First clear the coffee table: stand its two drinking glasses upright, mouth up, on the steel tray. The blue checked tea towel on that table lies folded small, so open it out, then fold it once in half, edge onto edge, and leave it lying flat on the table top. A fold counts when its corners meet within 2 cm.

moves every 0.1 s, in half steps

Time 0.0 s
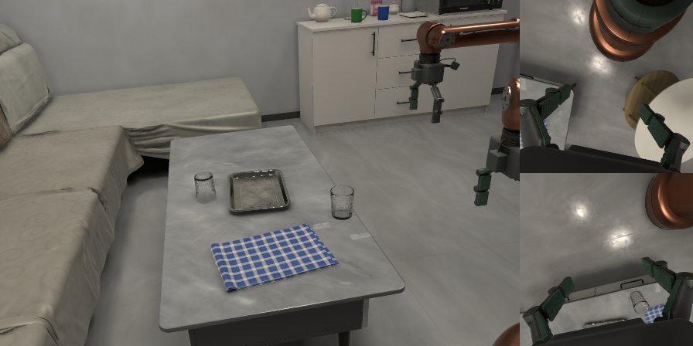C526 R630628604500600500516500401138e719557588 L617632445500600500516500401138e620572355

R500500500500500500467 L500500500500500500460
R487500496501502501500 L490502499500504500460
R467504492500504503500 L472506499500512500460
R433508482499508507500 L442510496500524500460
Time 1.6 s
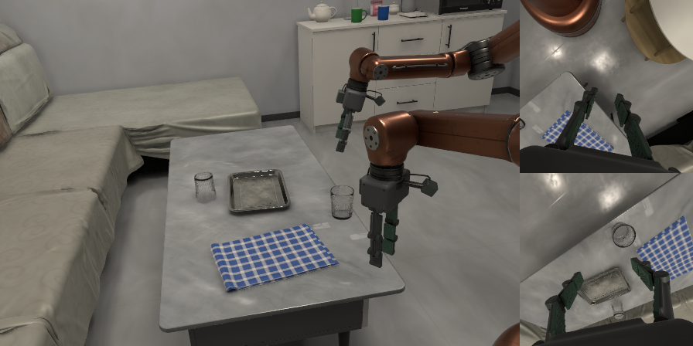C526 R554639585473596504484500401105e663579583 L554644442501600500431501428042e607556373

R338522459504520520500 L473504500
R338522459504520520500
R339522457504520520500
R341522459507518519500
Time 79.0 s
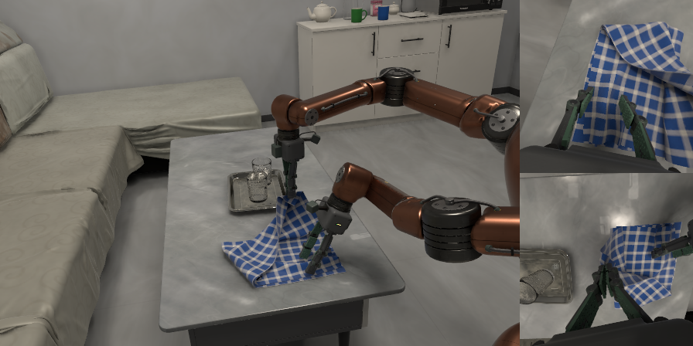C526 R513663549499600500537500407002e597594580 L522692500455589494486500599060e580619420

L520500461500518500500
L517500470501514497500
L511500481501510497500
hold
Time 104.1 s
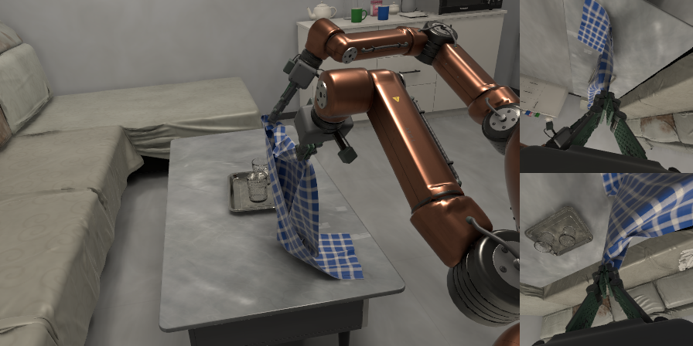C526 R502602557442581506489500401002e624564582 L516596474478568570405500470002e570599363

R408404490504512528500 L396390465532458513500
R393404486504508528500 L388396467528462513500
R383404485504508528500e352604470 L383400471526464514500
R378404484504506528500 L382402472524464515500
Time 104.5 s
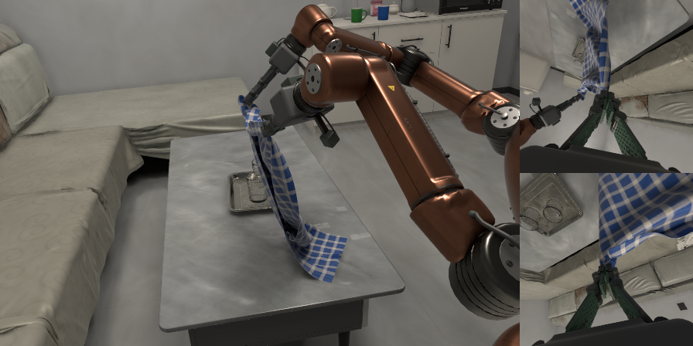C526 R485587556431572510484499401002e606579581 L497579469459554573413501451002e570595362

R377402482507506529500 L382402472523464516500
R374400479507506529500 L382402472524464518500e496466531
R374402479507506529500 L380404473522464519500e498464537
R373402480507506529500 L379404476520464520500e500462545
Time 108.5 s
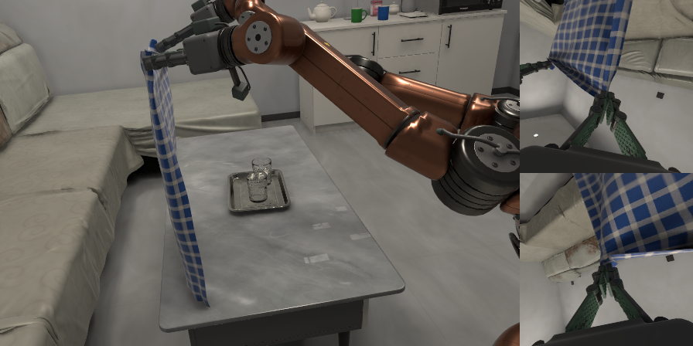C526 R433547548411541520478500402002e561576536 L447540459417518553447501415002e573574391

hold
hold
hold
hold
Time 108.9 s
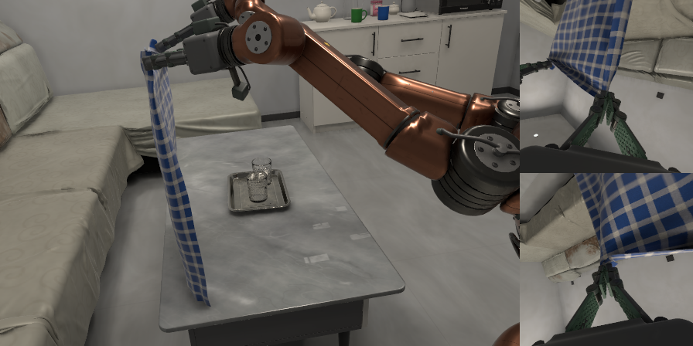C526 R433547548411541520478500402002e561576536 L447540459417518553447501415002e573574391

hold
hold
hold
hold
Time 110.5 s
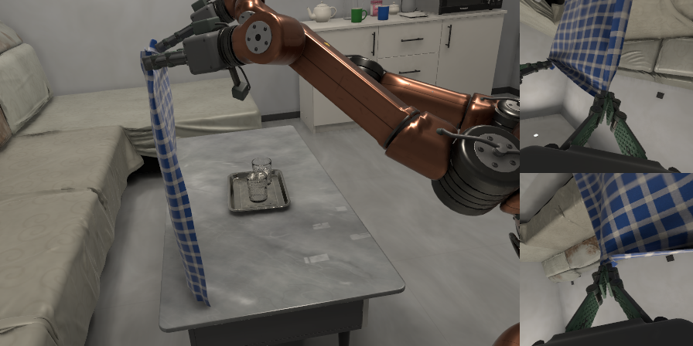C526 R433547548411541520478500402002e561576536 L447540459417518553447501415002e573574391

hold
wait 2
R520506501499502498500 L519506504498502497500
R544514505498504494500e518514546 L544516509496506493500
R581524512497506488500 L582526516493510490500
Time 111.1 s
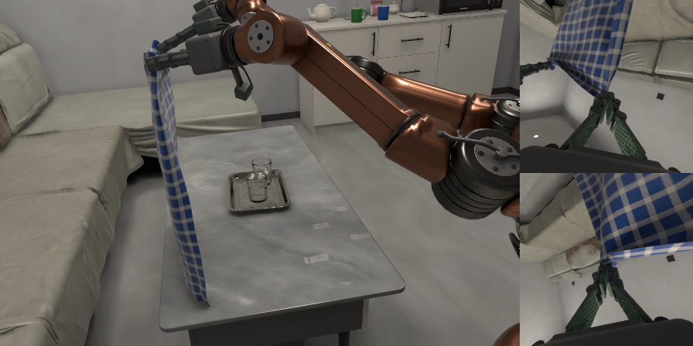C526 R435548548411541521477500403002e562578539 L450541460418519553446501416002e572575389

R613528517496506483500 L615532519490514488500e486546409
R640530521494504480500 L641534523489516486500e492544407
R655530526494506480500 L657536525487516484500e498534416
R659534528494506476500 L661542527486518483500e500528431
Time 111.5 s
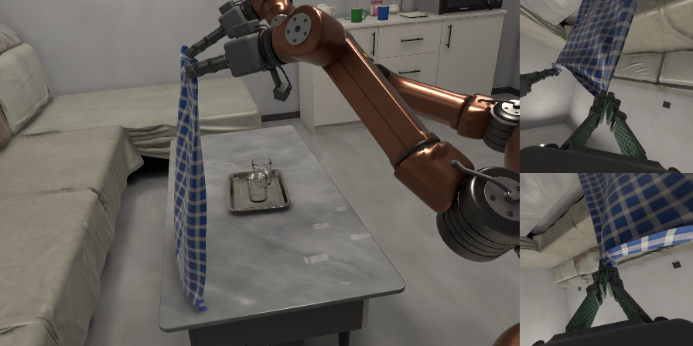C526 R455553551416549523474500403002e572582556 L470547463423528558440500420002e570583374

R657542529493508474500 L659548528485518481500e502520441
R651554526492508469500 L653562527481522479500
R646564527490510466500e585490569 L648572526479524475500
R638574525488512463500e584482560 L641582526475528473500
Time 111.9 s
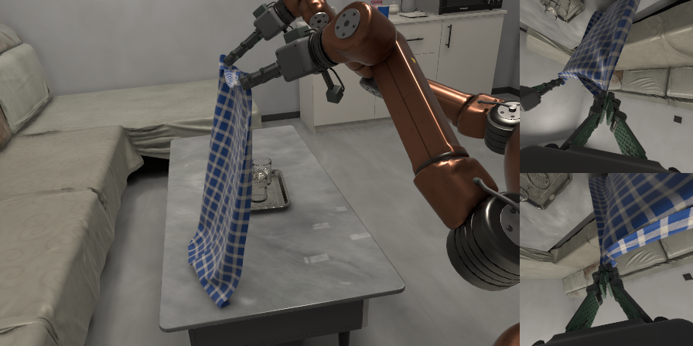C526 R476560555423559524470500404002e586583570 L492555467431538562433500426002e570587365

R631582525487512461500 L635590525473530472500
R626590526486512459500 L631598525471532474500
R623596525486512459500 L628604525469532475500
R623598525485512462500 L626606526469530477500
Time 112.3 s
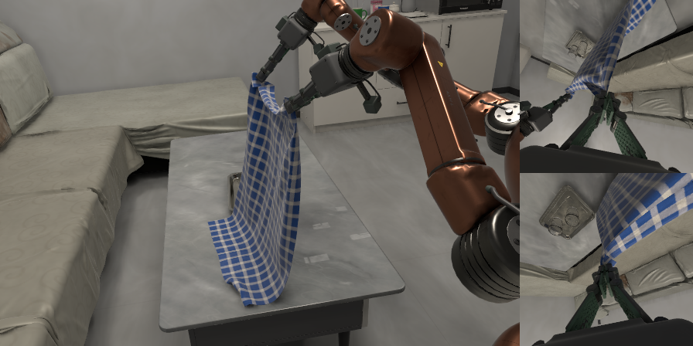C526 R500575560440577523464500407002e602579579 L516572472450558564421500438002e571589362

R625598524484512465500 L626604526470528479500
R625596524485512467500 L627606527471526481500
R624596522484510468500e641406497 L627606527472526482500
R622598523484510468500 L626606526470526484500
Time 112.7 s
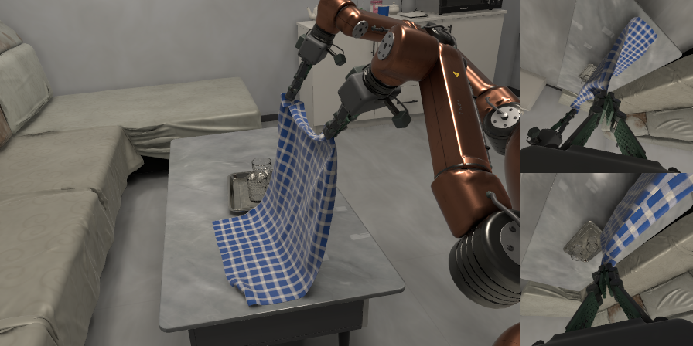C526 R520592564457588521458501409002e626563582 L536589476466573560413500451002e570592364

R621600524482510469500 L623606525470526483500
R620600527483512470500 L623604525470526486500
R618598524484512472500 L622604526471524488500e495512537
R613598524485510474500 L616602525474522489500e494514539
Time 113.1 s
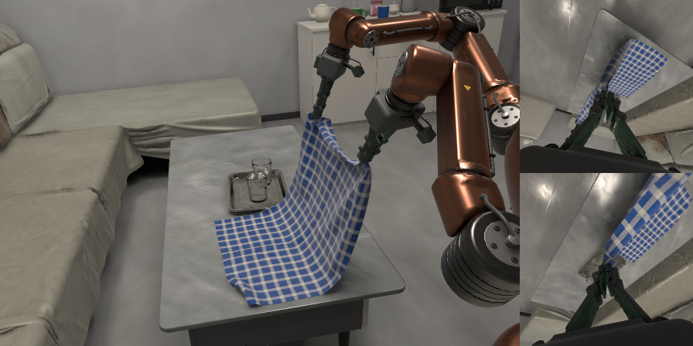C526 R539608568474595514452500412002e643555580 L556607480480584551407500463002e569595369

R608594523486508475500 L611600524475520490500
R601592520488508477500 L604598521478520492500
R596590519489508479500 L600596521480518494500
R590588518491508482500 L594592520482516495500
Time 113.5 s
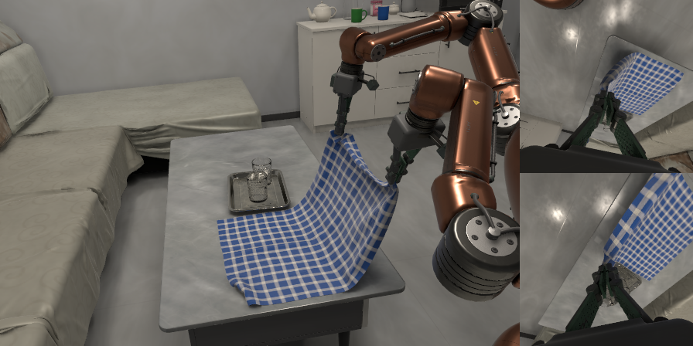C526 R556624572487599508448500414002e654551577 L574623484489591541403500474002e569598376

R587586517492506484500 L590590518482514495500
R583584518490506485500e533494493 L587588517483514496500
R582582516491506487500e527498494 L583588518485512495500
R579582516491506487500 L582586516486512497500
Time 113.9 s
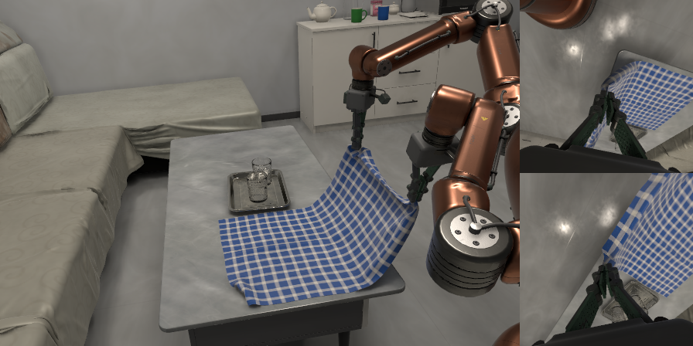C526 R570638575496600503446500416002e660550575 L588638488494594532402500482002e569603384

R579582516491504487500 L582586516486510497500
R579582516491504487500 L582586516486512497500
R576580515492504488500 L579582516486512497500
R566570514493504490500 L568572513487510499500
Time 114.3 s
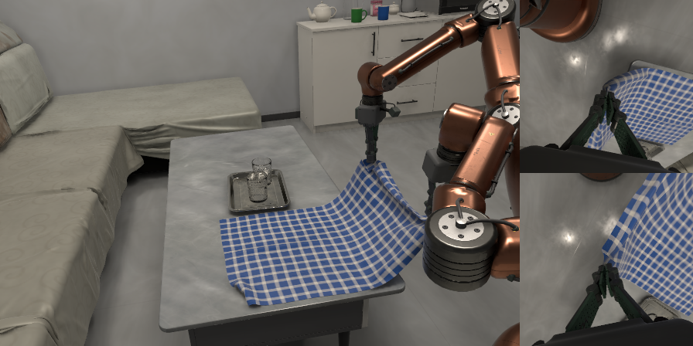C526 R582652578503600497444500417002e662549574 L601652490497597525401500488002e570608393

R551554510496504491500 L553556511490508499500
R532532505 L533534507
R516514502
hold
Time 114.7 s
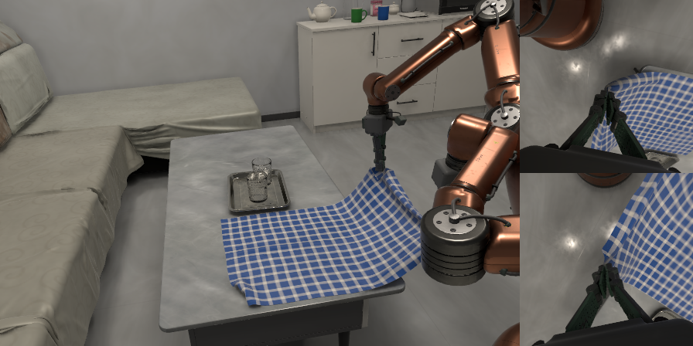C526 R589659579507600496442500418002e662548574 L608660492498598520400500491002e571611399

hold
hold
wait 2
R486484497502500503500 L485484495503498501500
R470466493503498505500 L468464492506496501500
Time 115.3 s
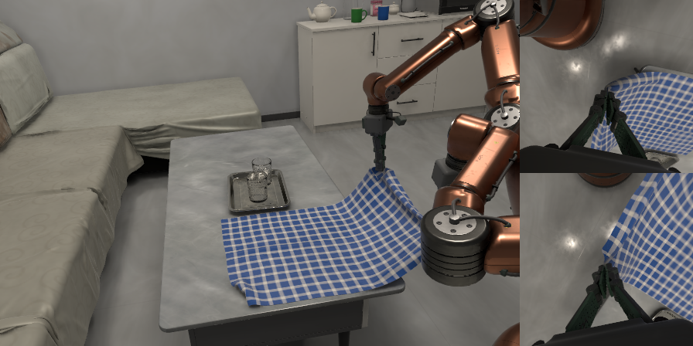C526 R588659579506600496442500418002e662548574 L607659492498598521400500491002e571611398

R444438486507496510500e502506503 L441434486510492501500
R424416482509496513500e499508506 L421412482516490502500
R408398479511494517500 L403394479518486502500
R399388480511494517500 L394384476521484503500
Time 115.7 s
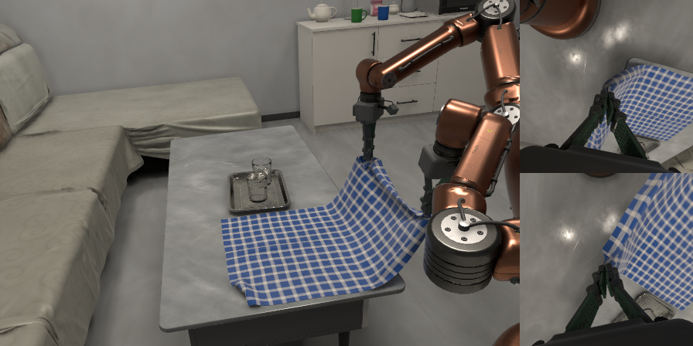C526 R576645576499600501445501417002e662549574 L594645489496595529401500485002e569606389

R395384477512494518500 L391380475519484504500
R395384477512494518500 L391378475519484504500
R394384476511492521500 L391378475520484506500
R392384477511492521500e446520520 L391376475520482506500
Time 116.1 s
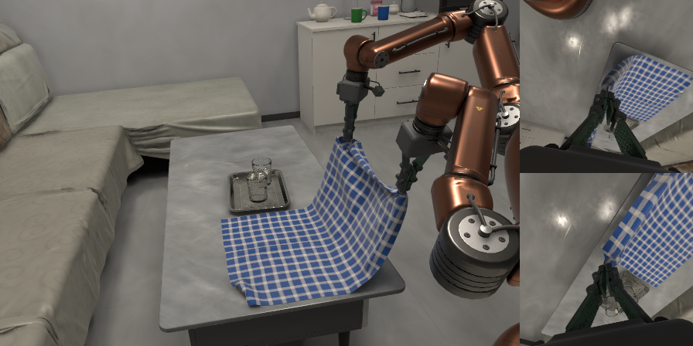C526 R558626573489599508448501415002e656550576 L576625485491591539403501476002e569600378

R392384477510492520500 L388378475520482506500
R392384477510494520500 L389378476522482508500
R393384479510494520500 L389378476522484508500
R395384477511494521500 L391378475520484509500
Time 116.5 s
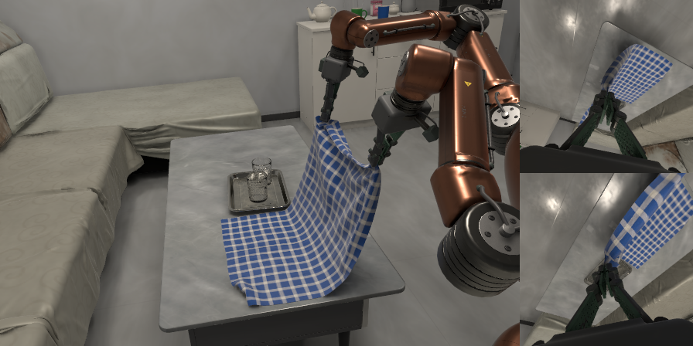C526 R543610569479597512451500413002e644554580 L560607482484587548405501468002e569593371

R395386477511492521500 L391378475520482509500
R395388477511492521500 L392380477520482509500
R396390479510492520500 L395384477519482511500
R402396480510494520500e323620498 L400390479518484510500
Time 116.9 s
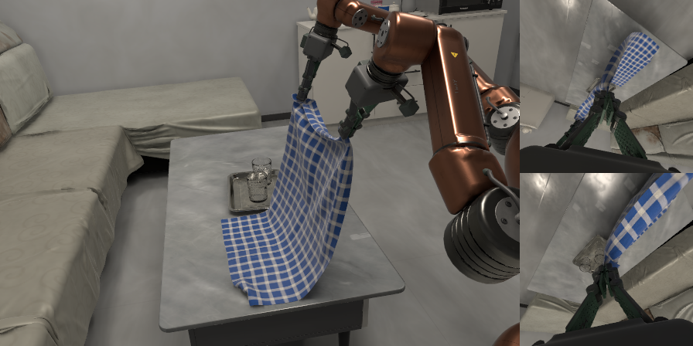C526 R523588565466593517456500410002e625564582 L540585477475579556409501458002e570586369

R409406485507496519500 L409398480516484511500
R415412483509496518500e351570458 L414404482515486509500
R420412480510496515500e381524446 L419406481515486509500
R414406477512494518500e399488437 L413402480516486511500
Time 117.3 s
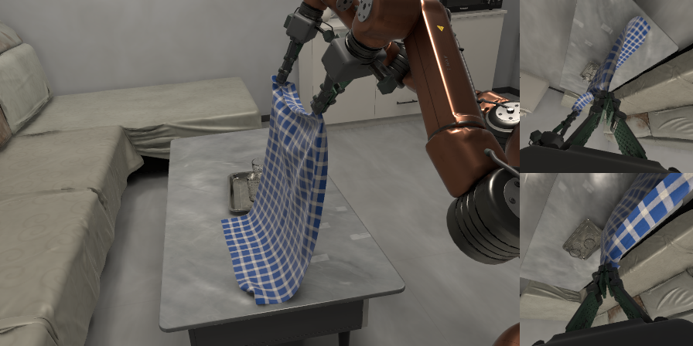C526 R510574563458589519458500409002e599578577 L526570475467573560413501451002e571579370

R402398478511494521500e416466433 L402396478518484512500
R389398476512492526500e433452434 L389394476521480515500
R382400476513492527500e439454432 L381394474523478516500
R377410475513490532500e443462434 L376402473525476520500
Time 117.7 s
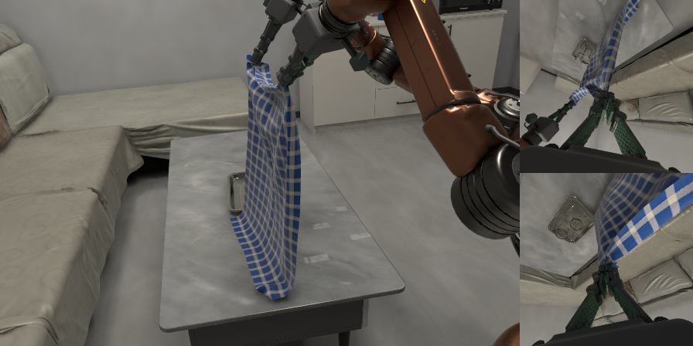C526 R494560560448583521461499408002e585572566 L510555471458565563417501444002e573572373

R368420473516490535500 L366414473526474521500
R363432472515488538500 L361424473528470525500
R360440471516488540500 L358432472529468526500
R356454469515486542500 L353444469528468529500e500504522
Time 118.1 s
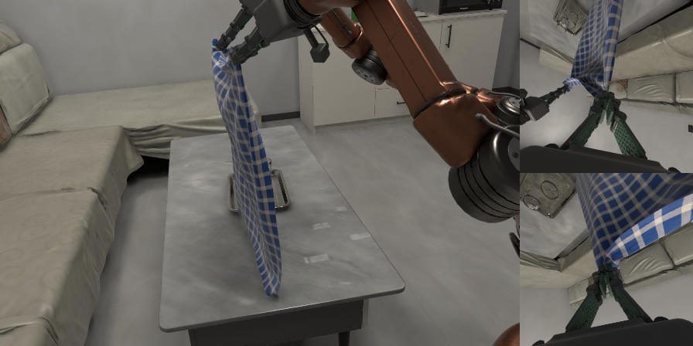C526 R470547555431569523468500405002e575568554 L485540466439547564428501431002e574569377

R352464470515486545500 L350454471530468531500
R356472472515486545500 L353460471526466533500
R364478474513488542500 L362464475526468533500
R389482479511490536500 L390472481518472529500
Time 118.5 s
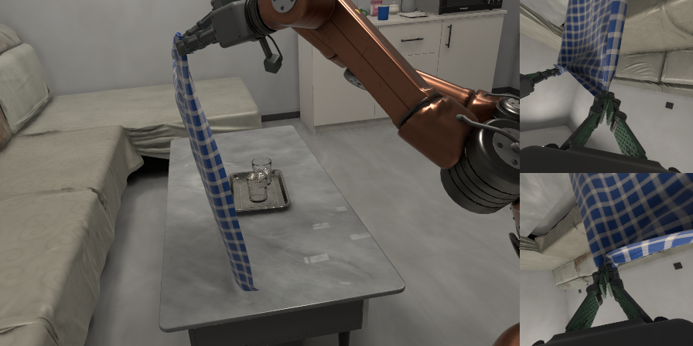C526 R446543550416550522475500403002e568570546 L461534462423527558440501420002e573569384

R418486484508492528500 L418478484515480524500
R451490491505494518500 L453484490
L478490495505494508500
L493496500502496503500
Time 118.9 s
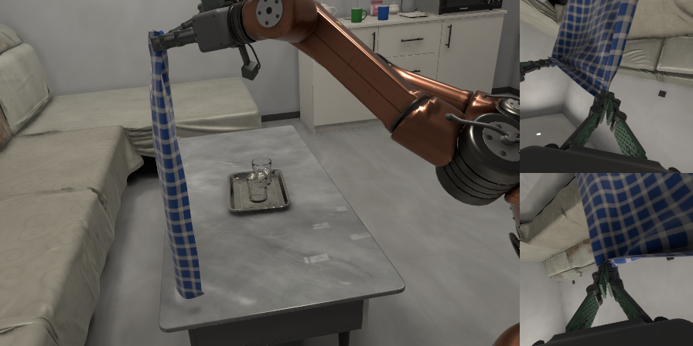C526 R438542548411541520477500403002e565572542 L453532460418518554446500416002e574569390

hold
R502498499
hold
hold
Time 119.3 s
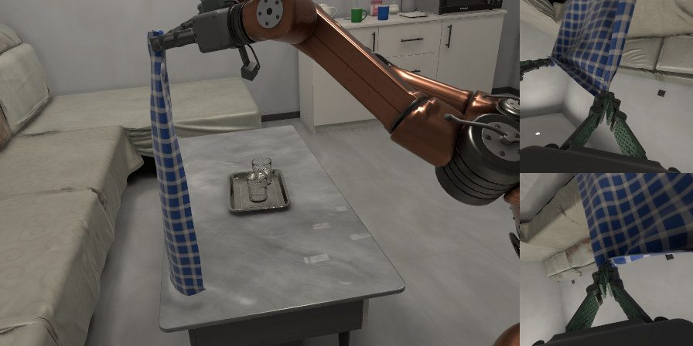C526 R438542548411540520478500403002e565572542 L452532460417518553446500416002e574570391

hold
hold
hold
hold
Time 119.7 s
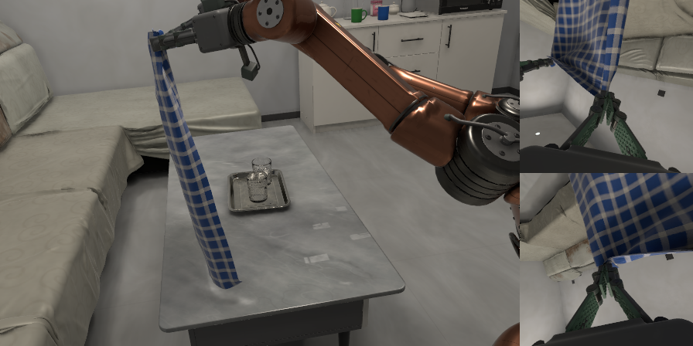C526 R438542548411540520478500403002e565572542 L452532460417518553446501416002e574570391

hold
hold
hold
hold
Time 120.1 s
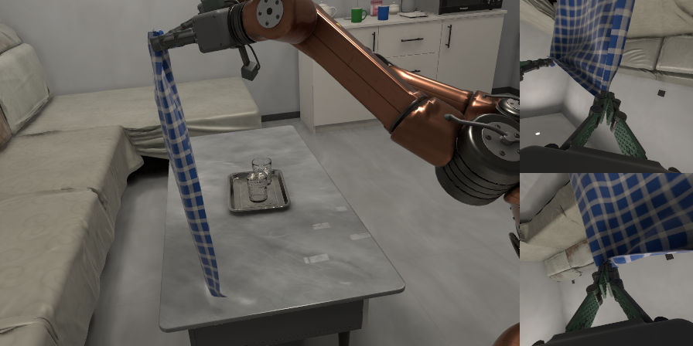C526 R438542548411540520478500403002e565572542 L452532460417518553446501416002e574570391

hold
hold
hold
hold
